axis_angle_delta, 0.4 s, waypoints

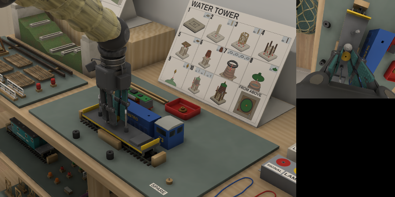R 689 123 80, -1 0 -100, 93 37 -1, 24. Camera 393 -1005 734, 29 84 -46, 94 -33 -1

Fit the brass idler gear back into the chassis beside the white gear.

position: 0.0 0.0 -0.9; rotation: 0.22 -0.97 0.04 0.1; gripper: 1.9
